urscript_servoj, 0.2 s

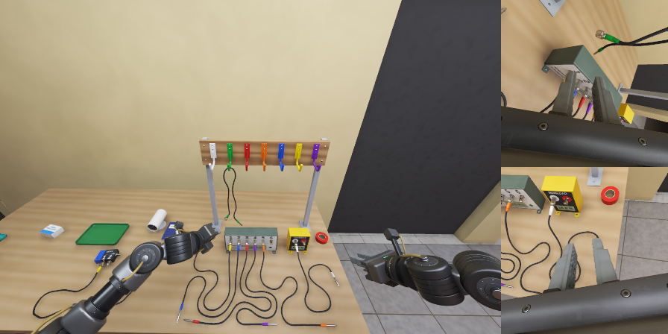R joints 59 75 -85 128 -26 -37 -84, 491 -346 229, 67 23 -71, 33 -94 0, 22. L joints 29 26 -36 103 -35 -52 -62, 622 140 182, 71 -32 -62, 26 -70 66, 22. Torso joints 869. Base. Head 0 31. Camera 140 0 788, 85 0 -52, 0 -100 0
servoj([1.0291, 1.3122, -1.4778, 2.2426, -0.4517, -0.6393, -1.4684]) # right
rq_move(205) # right
servoj([0.5023, 0.4600, -0.6312, 1.7992, -0.6195, -0.9062, -1.0840]) # left
rq_move(204) # left
set_torso([0.869])
set_base([0.000, 0.000, 0.0000])
set_head([-0.0008, 0.5487])

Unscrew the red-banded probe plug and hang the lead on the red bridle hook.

servoj([0.5640, 0.4241, -0.6969, 1.7906, -0.7361, -1.0137, -1.1037]) # left
set_base([0.000, 0.000, 0.0004])
set_head([-0.0036, 0.5510])
